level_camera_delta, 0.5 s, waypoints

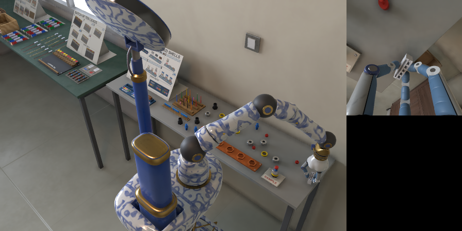R 602 1277 988, -1 100 0, 83 1 -56, 16, tips 0 -20 146, 11 10 143, -10 10 143. Base. Camera 2099, -3 66 75, 100 4 0

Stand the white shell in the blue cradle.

R481414516499501501486t500512495i495494496m504493497 B500499500
